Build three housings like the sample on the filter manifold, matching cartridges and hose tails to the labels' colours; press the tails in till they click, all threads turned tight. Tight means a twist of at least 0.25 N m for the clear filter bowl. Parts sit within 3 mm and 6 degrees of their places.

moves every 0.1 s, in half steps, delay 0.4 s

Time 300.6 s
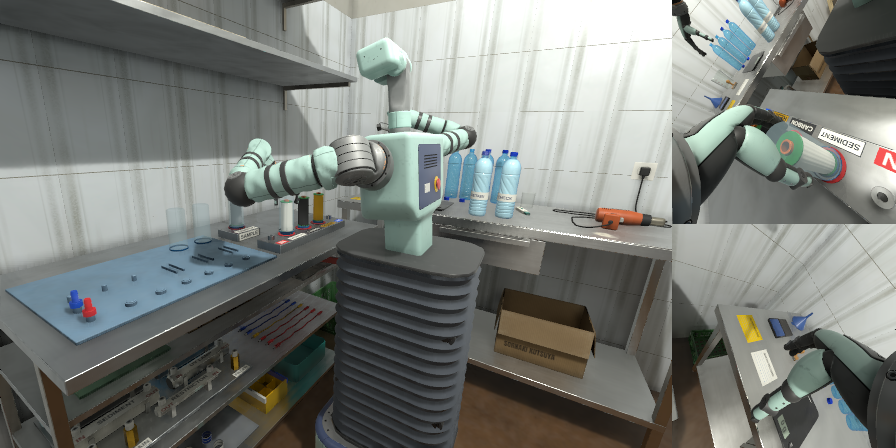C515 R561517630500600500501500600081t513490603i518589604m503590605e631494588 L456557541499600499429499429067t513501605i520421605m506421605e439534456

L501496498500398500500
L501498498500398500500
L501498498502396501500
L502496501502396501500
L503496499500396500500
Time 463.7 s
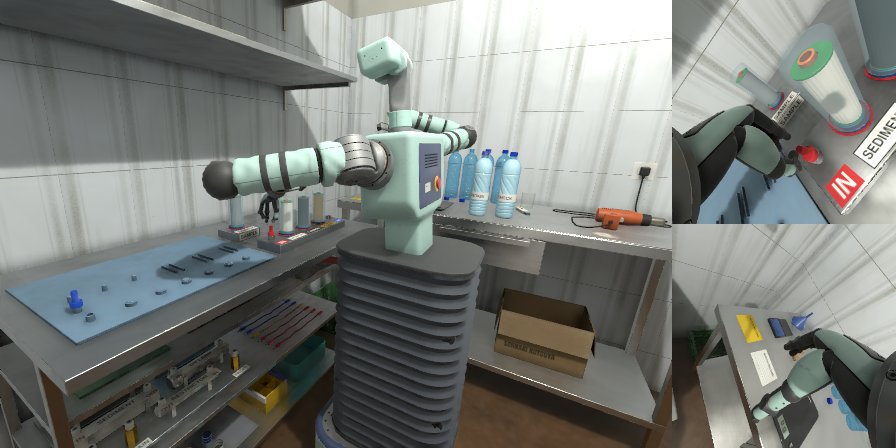C515 R561517630500600500501500600081t513490603i518589604m503590605e631494588 L445570522500600500574500433050t514493605i517426608m503435603e436523435

L493490486t500494501i500503501m501503500
L481484470500496500500t500488501i500509501m500509500
L466484448500492500500t500485501i500512501m500512500
L453488429500492500500t500488500i500511500m500512500
L445492417500490500500t500489500i500510500m500512500
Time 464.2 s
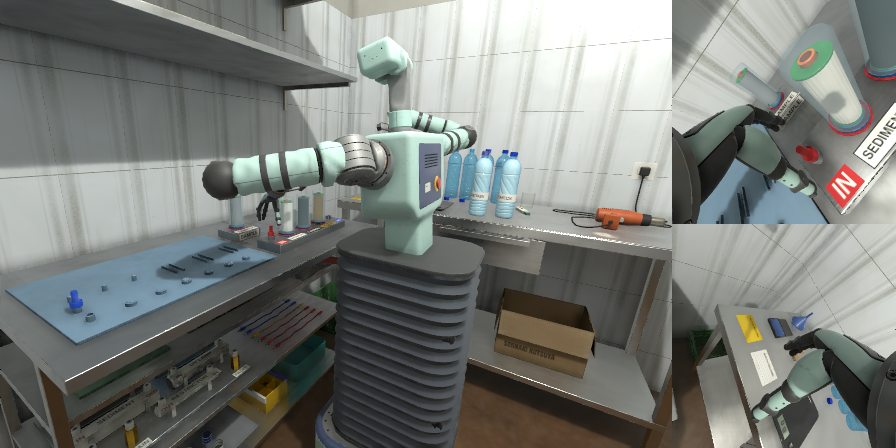C515 R561517630500600500501500600081t513490603i518589604m503590605e631494588 L444570521500600500574500433081t513510603i520411604m505411605e436523434

L440494413500488500500t500494500i500510500m500512500
L439494414500488500500t500493500i500510500m500511500
L439492414500490500500t500494500i500499500m500501500
L440492413500490500500t501484498i499502500m500503499
L440494413499488502500t500498500i500503500m500502500
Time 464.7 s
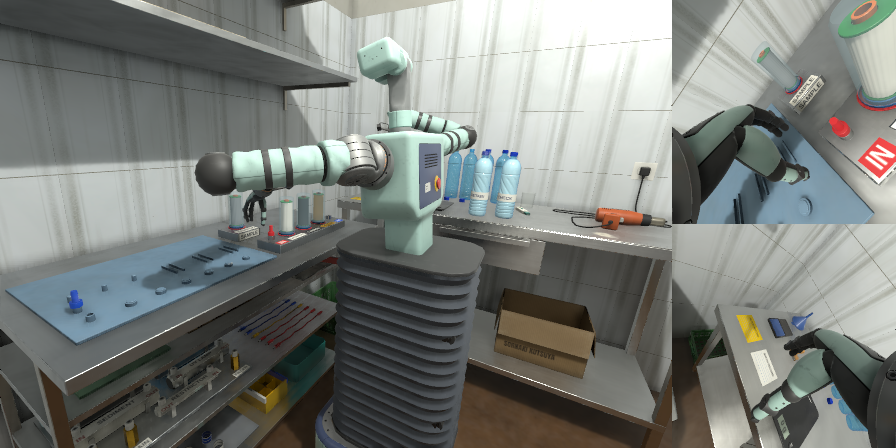C515 R561517630500600500501500600081t513490603i518589604m503590605e631494588 L433567505500600500579500439051t513491605i520428606m505428605e441516413

L439494414499488502500t500495499i500507499m500506499
L439494414500488500500t499505500i500503499m500501500
L440494413500488500500i500501500
L440496413499488502500
L442502413499488502500
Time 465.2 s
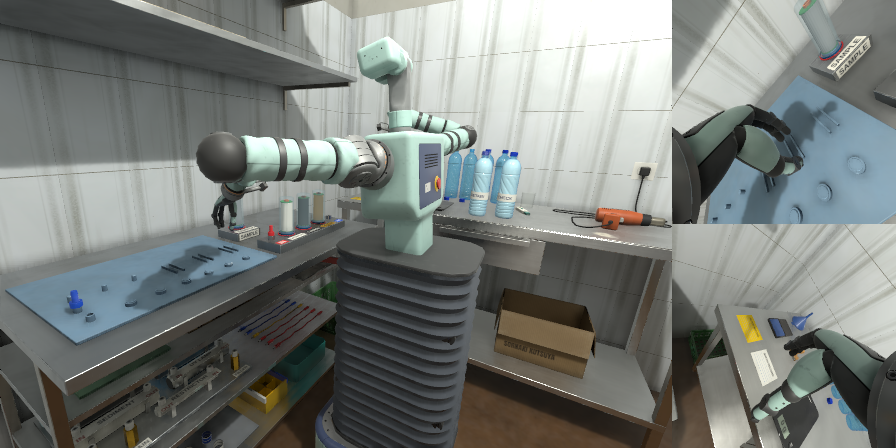C515 R561517630500600500501500600081t513490603i518589604m503590605e631494588 L416566481500600500585500447033t513481604i520435606m505436605e452505396

L442504413500488500500
L442506413498488499500
L442508413497490501500
L442506413499490502500
L442506413500488500500
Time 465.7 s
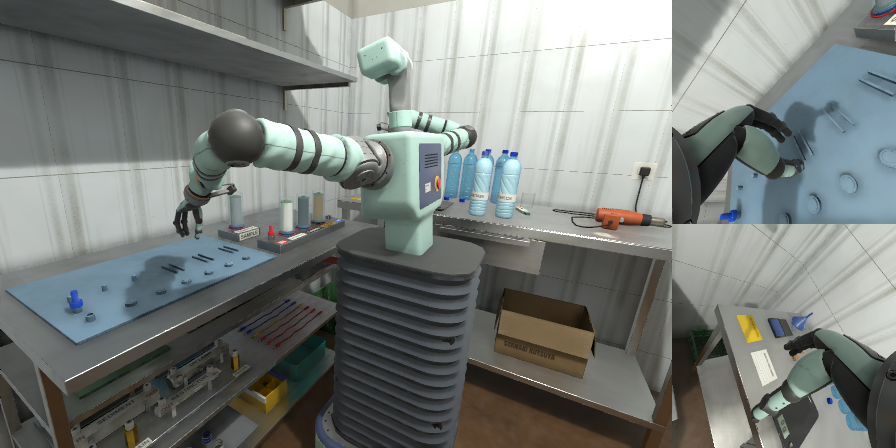C515 R561517630500600500501500600081t513490603i518589604m503590605e631494588 L399566457500600501590500457036t512484604i520437606m505436605e461498388

L442506413500488500500
L444506414499488502500
L444506414499488502500
L444508414499488502500e482524512
L446510419497490501500e478530516
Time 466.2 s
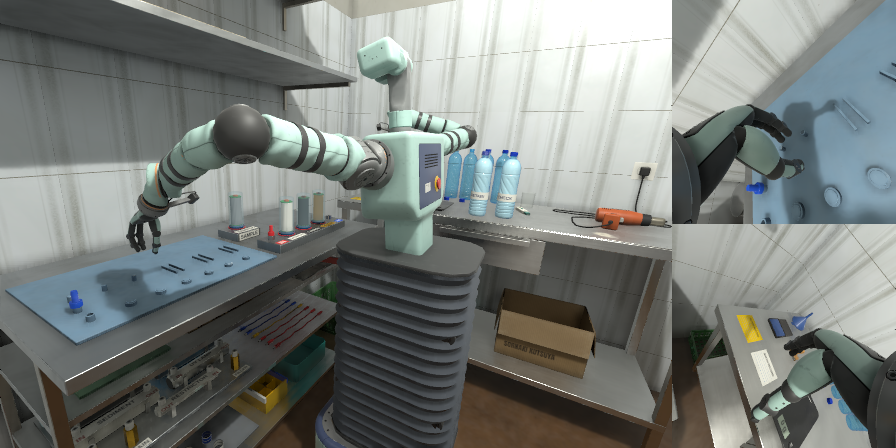C515 R561517630500600500501500600081t513490603i518589604m503590605e631494588 L383569433501600501594499467036t512485604i520437606m505436605e462499387

L454512432497490501500e476534520
L469520451
L483520473499496502500
L496514489
L501502498
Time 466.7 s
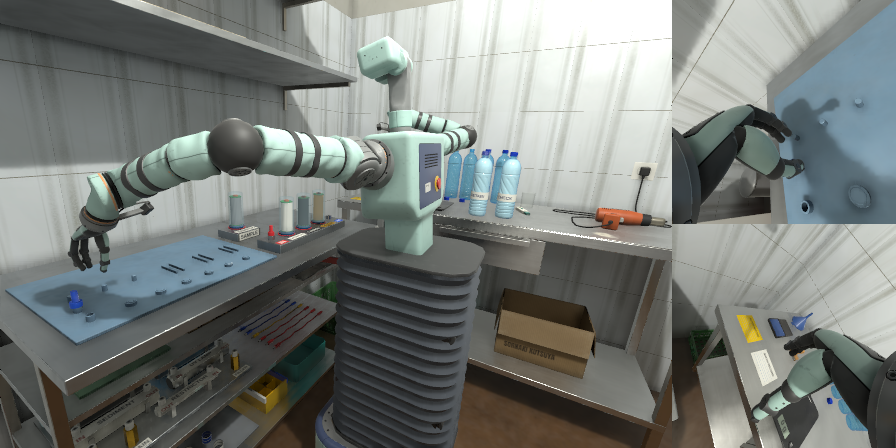C515 R561517630500600500501500600081t513490603i518589604m503590605e631494588 L367571410500600500597500477036t512485604i520437606m505436605e457506391

hold
hold
hold
hold
L504496502
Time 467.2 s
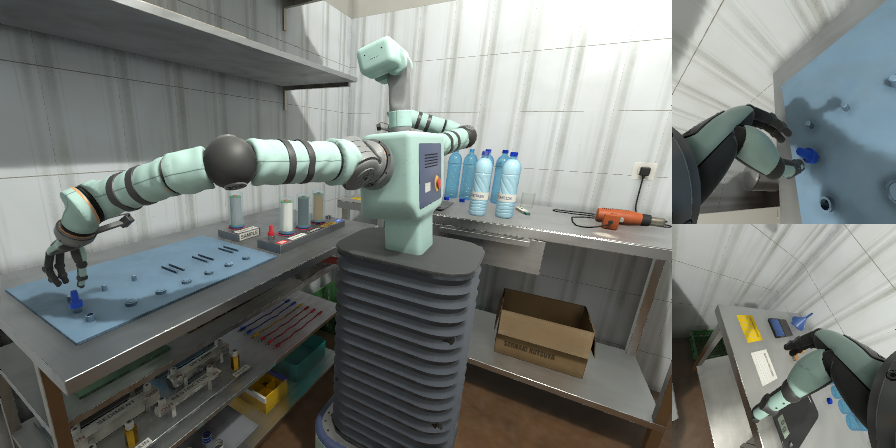C515 R561517630500600500501500600081t513490603i518589604m503590605e631493588 L363575405500600500598500480036t512485604i520437606m505436605e455510392

L503496503
hold
hold
L503496499
hold
L503506499
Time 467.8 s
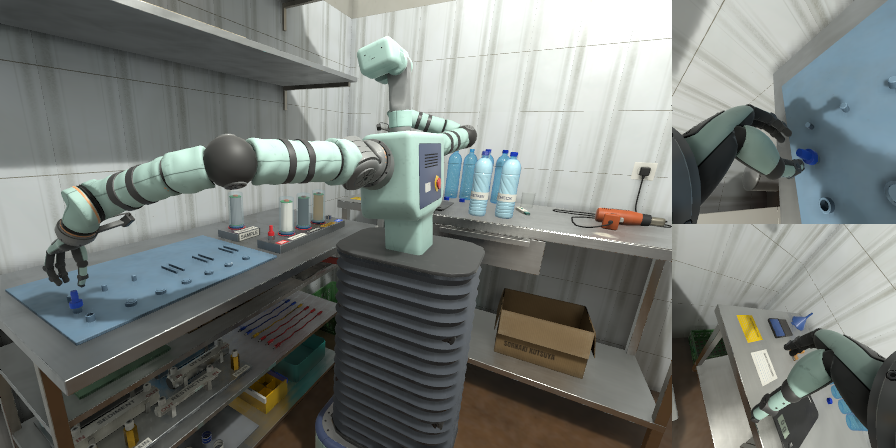C515 R561517630500600500501500600081t513490603i518589604m503590605e631493588 L363575406500600500598500480036t512485604i520437606m505436605e455509392

L503524499
L502536501
L502542501
L503540499
L503528499
L503516499
hold
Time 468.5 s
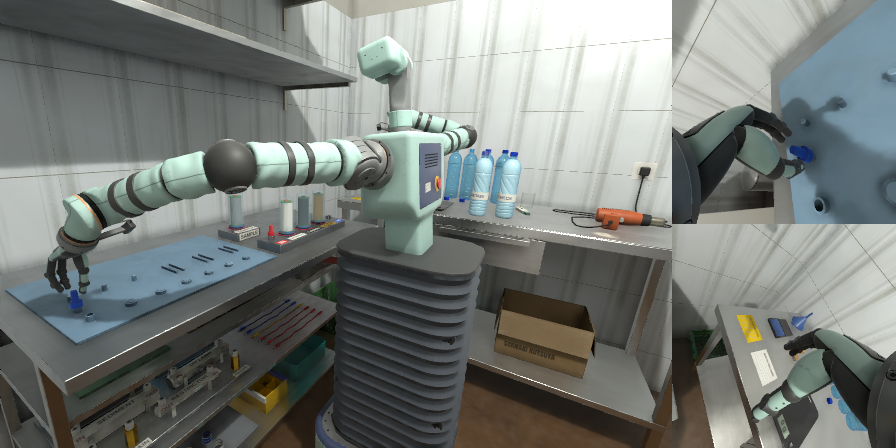C515 R561517630500600500501500600081t513490603i518589604m503590605e631493588 L363582406500600500598500480036t512485604i520437606m505436605e454514393

hold
hold
L502496501t500495501i500506500m500505501
Lt500489501i500512500m500511501
Lt500489500i500513500m500512500
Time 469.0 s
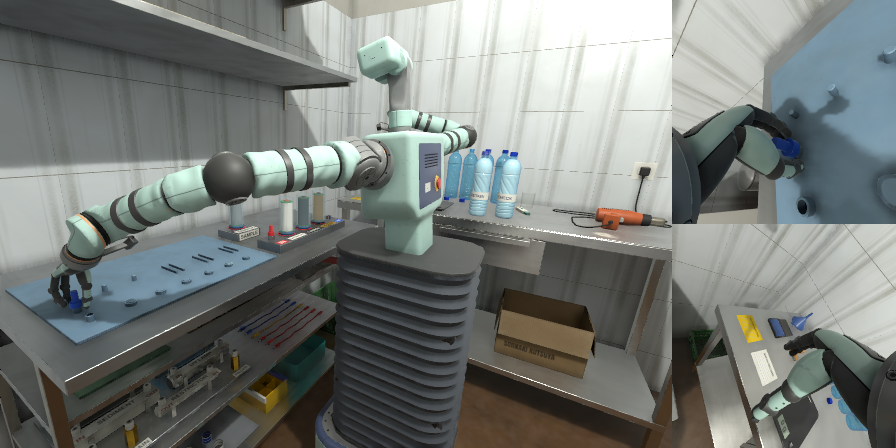C515 R561517630500600500501500600081t513490603i518589604m503590605e631493588 L364588405500600500598500480036t512485604i520437606m505436605e454517394

Lt500495499i500507499m500506499
Li500502499
Lt501492498i499504499m500503499
Lt502485496i499506498m500506498
Lt502482495i499509497m500508497
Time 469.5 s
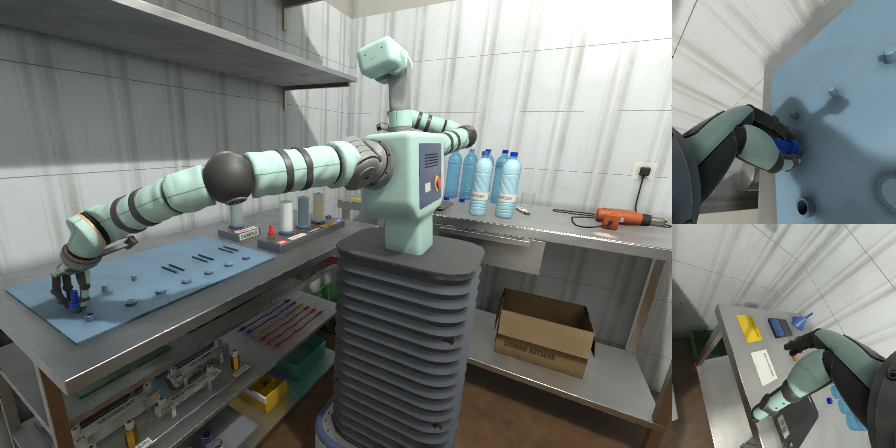C515 R561517630500600500501500600081t513490603i518589604m503590605e631493588 L363588405500600500598500480018t512477605i520447606m505446606e454517394

hold
Li498509497
hold
hold
L502480501
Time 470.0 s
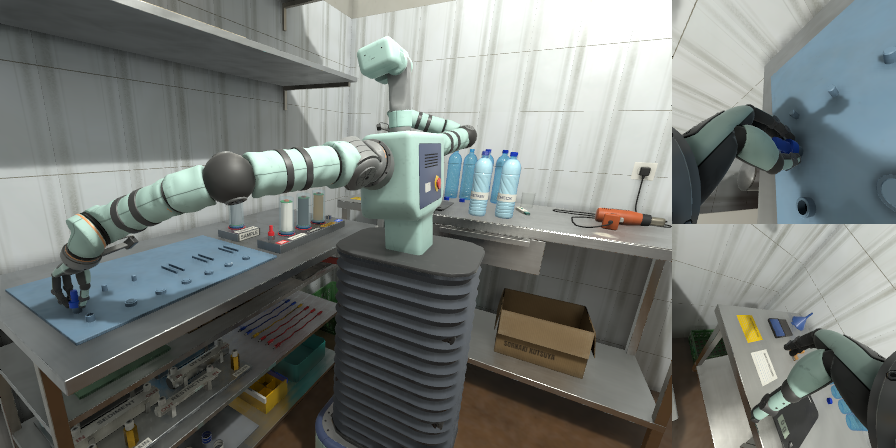C515 R561517630500600500501500600081t513490603i518589604m503590605e631493588 L363588405500600500598500480016t512475604i521448605m506446605e454517394

L502464501
L503456499
L503454499
L502468501
hold
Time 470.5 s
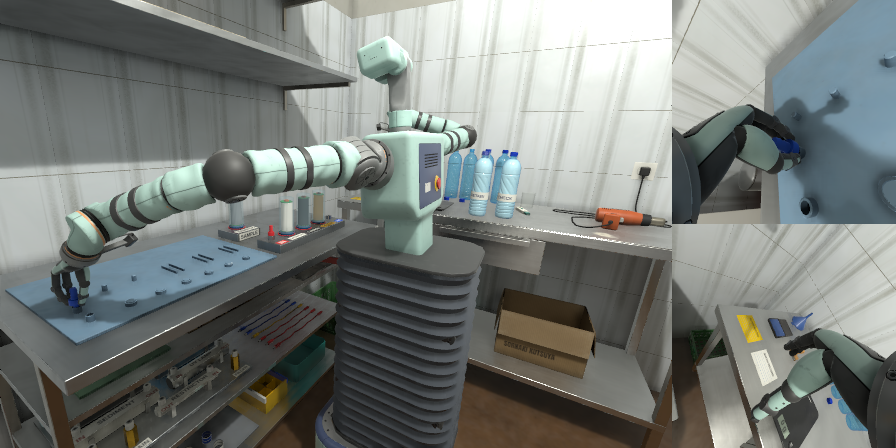C515 R561517630500600500501500600081t513490603i518589604m503590605e631493588 L363584405500600500598500480016t512475604i520448605m506447605e454515393

L502496501
hold
hold
B497500494
B492499482
B486499470
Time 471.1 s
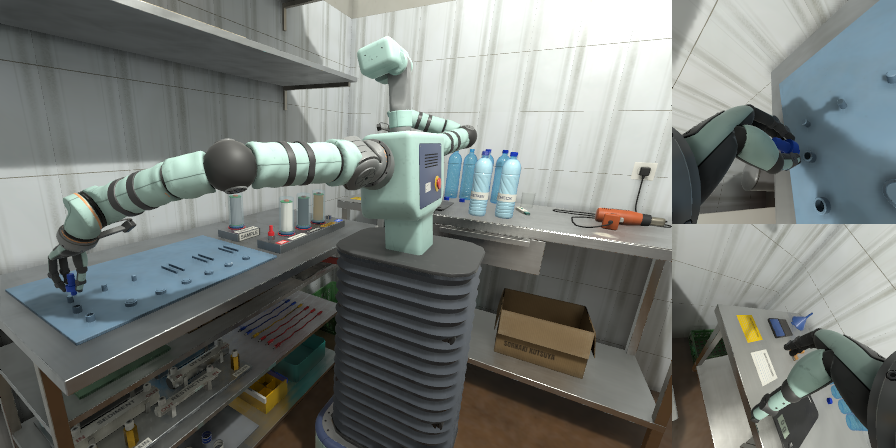C515 R561517630500600500501500600081t513490603i518589604m503590605e631493588 L363578406500600500598500480016t512475604i520448605m506447605e455511392

B481499459
B476500448
B472500439
B469499433
B467499428
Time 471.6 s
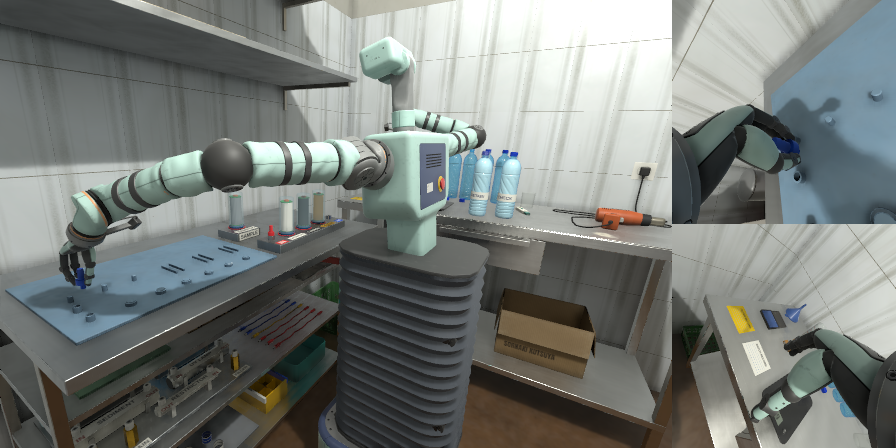C515 R577517626500600500510500600081t513490603i518589604m503590605e644494578 L362579419500600500596500471016t512475604i520448605m506447605e452511398

B466500425
B465500425
B466500426
B468500429
B470500434
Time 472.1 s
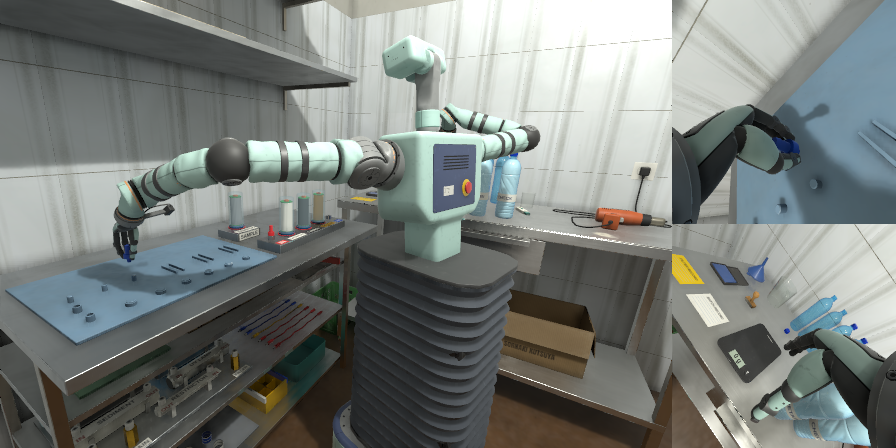C515 R627517606500600500535500594081t513490603i518589604m503590605e679494542 L366578462500600500585500448016t512475604i520448605m506447605e447511418

B473499442
B478499452
B483499462
B488500473
B494500486
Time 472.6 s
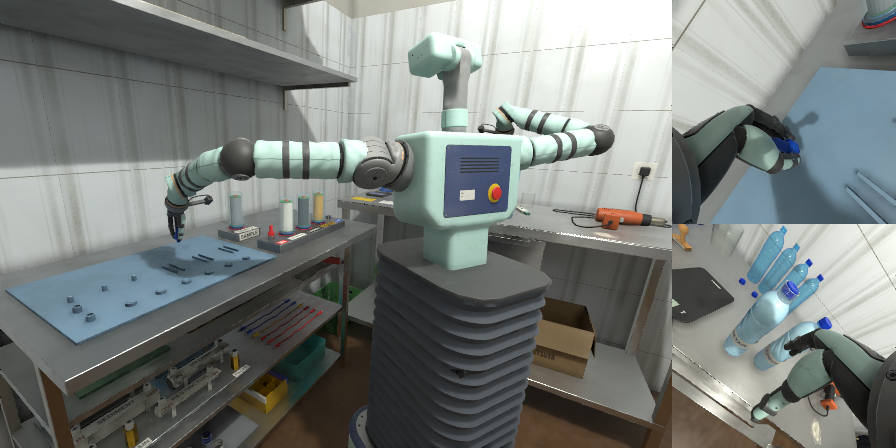C515 R669517573500600500558500581081t513490603i518589604m503590605e703493499 L380578501500600500569500427016t512475604i520448605m506447605e447511439

hold
hold
hold
hold
hold
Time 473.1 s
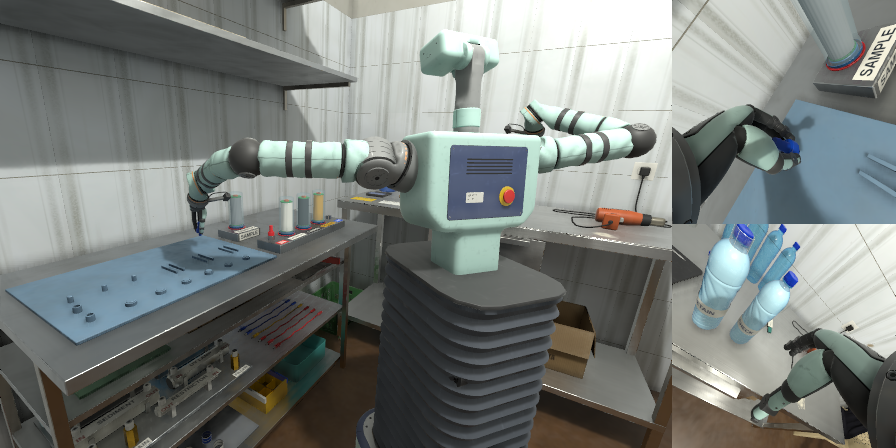C515 R681517560500600500565500576081t513490603i518589604m503590605e708493483 L386578514500600500562500422016t512475604i520448605m506447605e448511445

hold
hold
hold
hold
hold
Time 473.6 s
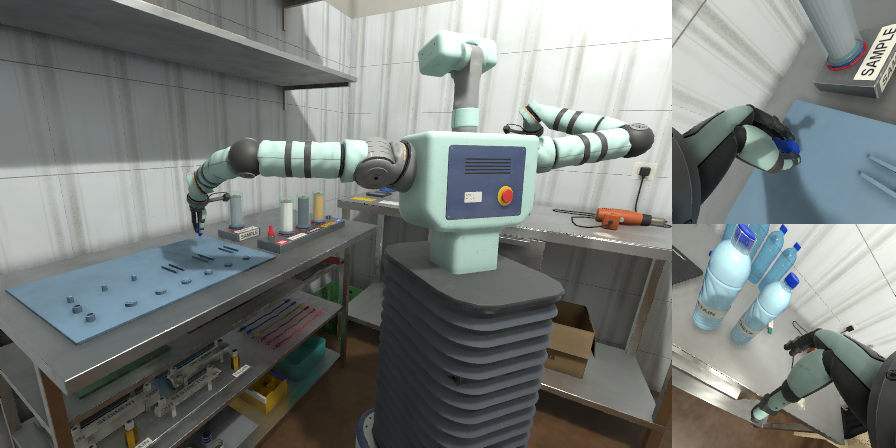C515 R681517560500600500565500576081t513490603i518589604m503590605e708493483 L386578514500600500562500422016t512475604i520448605m506447605e448511445

L516482509
L532468523
L547452536
L561440546
L566434553
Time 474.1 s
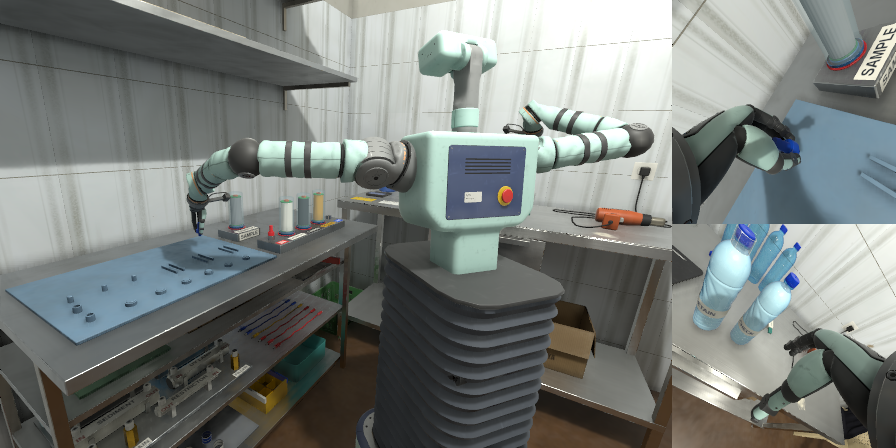C515 R681517560500600500565500576081t513490603i518589604m503590605e708493483 L387577515500600500562500422016t512475604i520448605m506447605e448510445

L568432554
L570434555
L571438557
L575450559t503483495
L579462563
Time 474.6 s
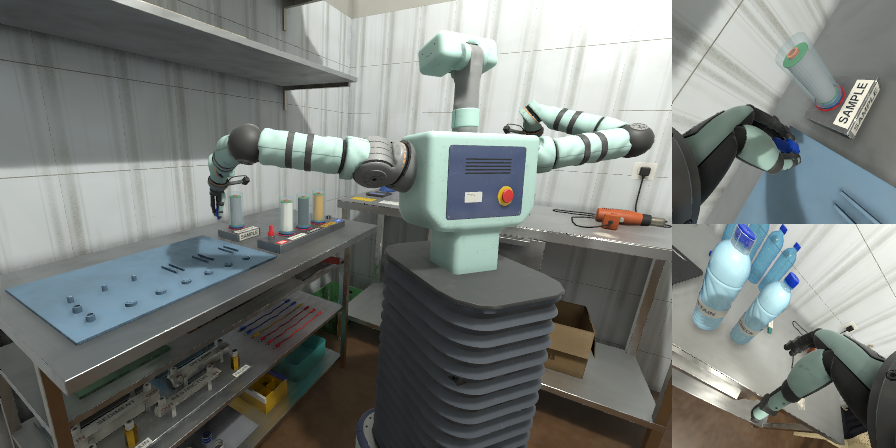C515 R681517560500600500565500576081t513490603i518589604m503590605e708493483 L403562528499600500562500422016t512475604i520448605m506447605e449502445

L582474567
L582480567501502498500
L582484567
L584486567e509504565
L585484566e512504567
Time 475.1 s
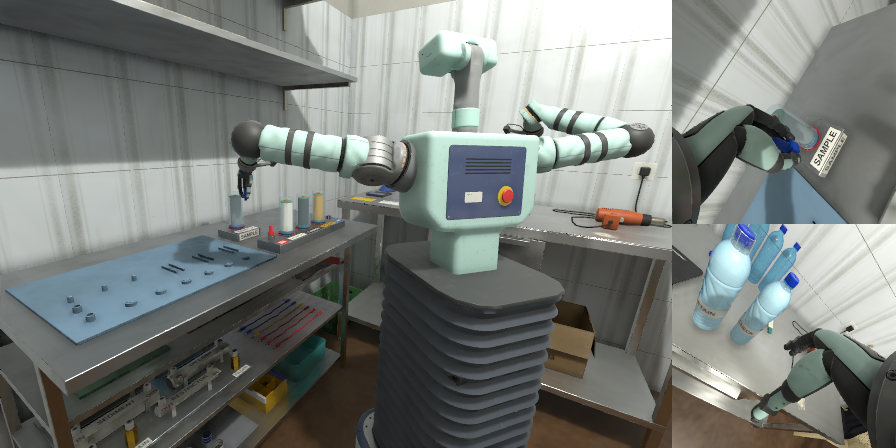C515 R681517560500600500565500576081t513490603i518589604m503590605e708493483 L423551545499600500562500422016t513475604i520448605m506447605e449502453

L585482566
L582484567
L582486567
L583486565
L583484565
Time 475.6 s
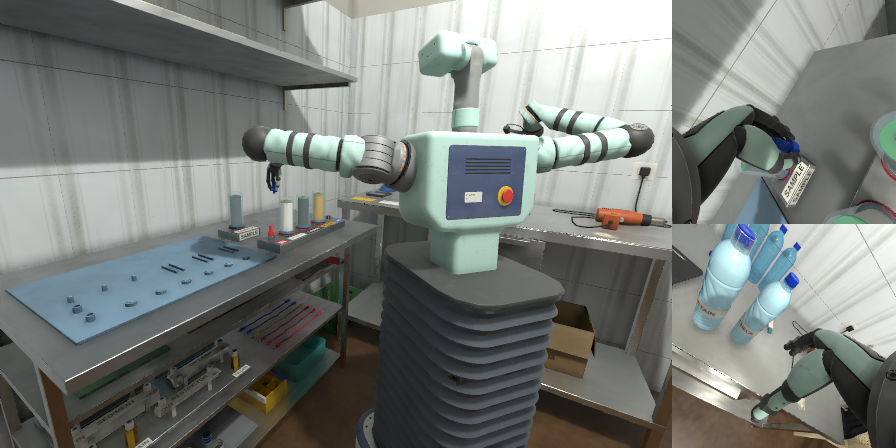C515 R681517560500600500565500576081t513490603i518589604m503590605e708494483 L446547564500600500562500421016t513475604i520448605m506447605e451504471

L582486567
L582488567
L583492565
L578498561
L562506547
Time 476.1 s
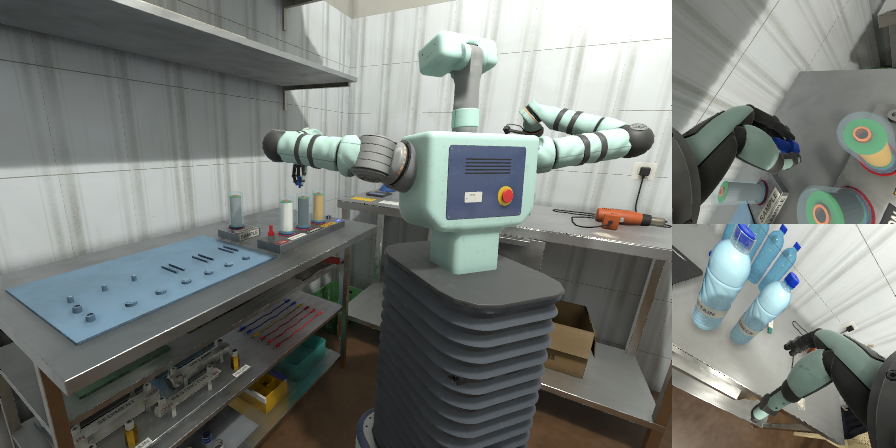C515 R681517561500600500565500576081t513490603i518589604m503590605e708494483 L469544583500600500562500421016t513475604i520448605m506447605e461505493

L545514533
L529530524
L521548518
L521570516e525532518
L523584517e531538520
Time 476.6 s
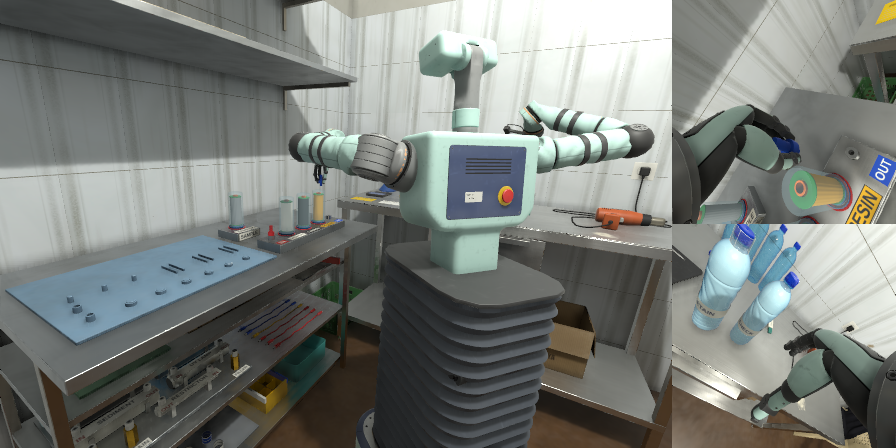C515 R681518561500600500565500576081t513490603i518589604m503590605e708494483 L488545598500600500562500421016t513475604i520448605m506447605e476506509

L520584515
L514576508
L505562502
L499544497
L500522496
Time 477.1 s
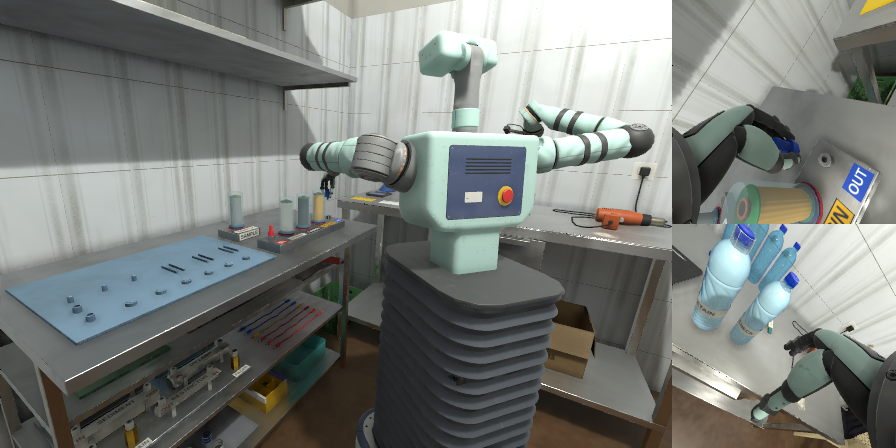C515 R681517561500600500565500576081t513490603i518589604m503590605e708494483 L494565604500600500562500421016t513475604i520448605m506447605e484516514

hold
L499496497
hold
hold
hold
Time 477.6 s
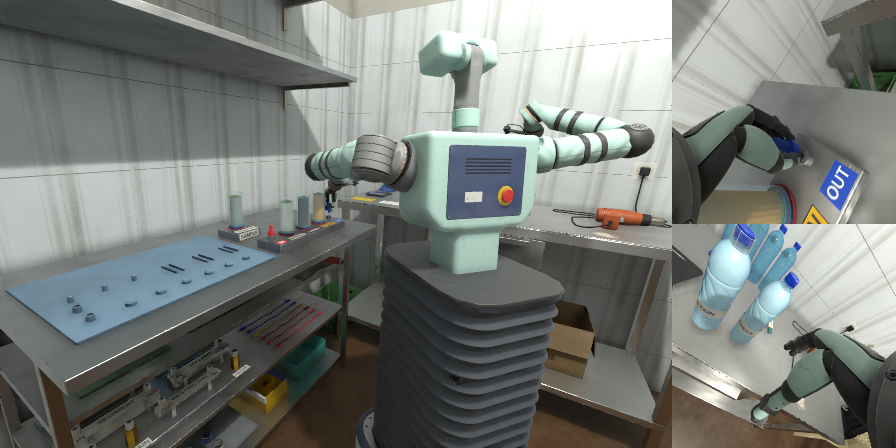C515 R681517561500600500565500576081t513490603i518589604m503590605e708494483 L495576605500600500562500421016t513475604i520448605m506447605e486521515

L497496497
L495496496
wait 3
L499506493503500497500
L499512488505500493500
L498508490t501484494i499508497
